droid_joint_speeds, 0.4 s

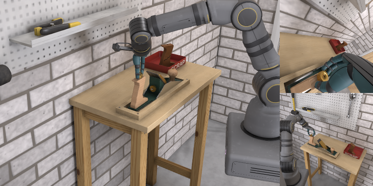R joints -12 20 -3 88 -36 78 104, 502 -31 144, 0 1 -100, 8 -100 -1, 28, tips 14 19 105, 20 61 106, 5 60 106. Torso joints 443. Base. Camera 247 1173 669, 18 -88 -44, -98 -22 3

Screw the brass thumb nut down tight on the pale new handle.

[0.36, -0.56, 0.00, 0.69, 0.46, -1.40, -2.15, 0.61, -0.002, 0.002, 0.000, 0.000, 0.000, 0.000, 0.000, 0.000, 0.000, 0.000, 0.000, 0.000, 0.000]
